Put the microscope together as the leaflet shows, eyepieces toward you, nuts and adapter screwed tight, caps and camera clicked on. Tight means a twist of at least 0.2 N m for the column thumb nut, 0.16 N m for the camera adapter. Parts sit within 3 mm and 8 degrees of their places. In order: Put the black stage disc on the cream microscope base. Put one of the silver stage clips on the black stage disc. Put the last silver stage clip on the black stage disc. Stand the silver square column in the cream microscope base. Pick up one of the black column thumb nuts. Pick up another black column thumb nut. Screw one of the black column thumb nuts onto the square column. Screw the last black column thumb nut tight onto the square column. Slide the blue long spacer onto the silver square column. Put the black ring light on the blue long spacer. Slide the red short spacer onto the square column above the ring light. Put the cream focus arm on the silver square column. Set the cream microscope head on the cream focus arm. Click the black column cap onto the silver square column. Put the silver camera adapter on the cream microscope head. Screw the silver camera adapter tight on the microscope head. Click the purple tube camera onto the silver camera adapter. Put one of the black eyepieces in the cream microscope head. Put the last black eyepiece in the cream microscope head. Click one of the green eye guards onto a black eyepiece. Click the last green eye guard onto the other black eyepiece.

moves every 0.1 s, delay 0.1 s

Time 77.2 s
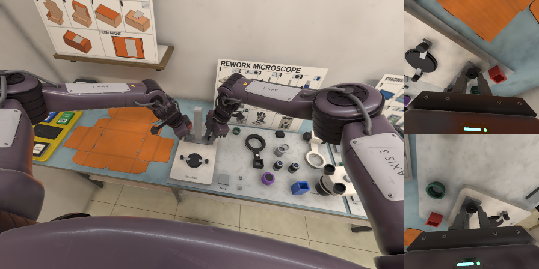C555 R507657353467594488534499406027e566559302 L488657359533594513466499594028e408558313

R510499498 L492499500
R513500500 L488499499
R511500499
L496499501
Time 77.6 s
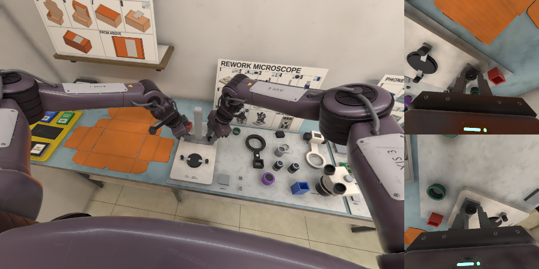C555 R510657353466593489533501406028e569559301 L486657359534593512467500594028e407558312

hold
hold
R509500499 L491499499
R514500501 L486499497
R511500503 L490499495
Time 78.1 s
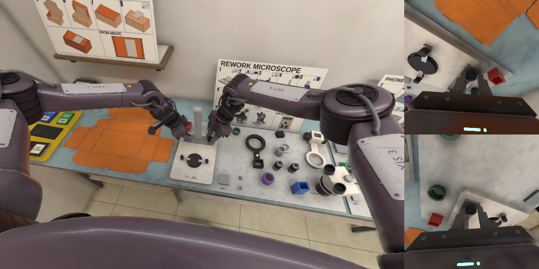C555 R511657353466593489534501406028e569559301 L485657358534593512467500594028e406558312

R503500503 L499499494
R494499501 L507499497
R489499496 L513499501
R485499495 L517499502
